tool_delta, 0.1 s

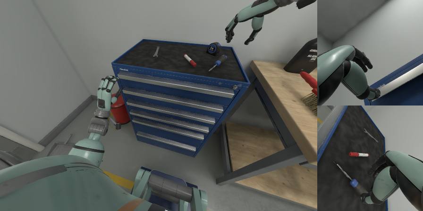R 323 133 487, 25 92 31, -79 1 61, 48, tips 15 16 124, 20 79 125, 3 78 125, -12 79 121. L -200 310 426, 29 -2 96, 0 100 2, 52, tips 15 -13 124, 22 -81 125, 4 -81 125, -12 -81 122. Camera 397, 0 73 68, 100 0 0

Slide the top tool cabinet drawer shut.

R500500500500500500501t500500501i500500500m500500500r500500500 L500496471500500500500t500501500i500500500m500499500
